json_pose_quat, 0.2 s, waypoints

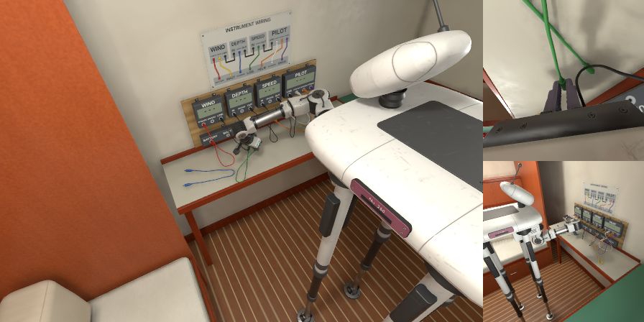R 737 114 843, 25 -43 -86, 86 51 0, 11. Base. Camera -185 524 1705, 69 -24 -68, -42 -90 -11
{"arm": {"position": [0.737, 0.114, 0.843], "rotation": [0.226, 0.479, 0.839, -0.130], "gripper": 0.011}, "base": [0.000, 0.000, 0.000]}

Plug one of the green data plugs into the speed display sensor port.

{"arm": {"position": [0.687, 0.115, 0.861], "rotation": [0.226, 0.479, 0.838, -0.131], "gripper": 0.000}}
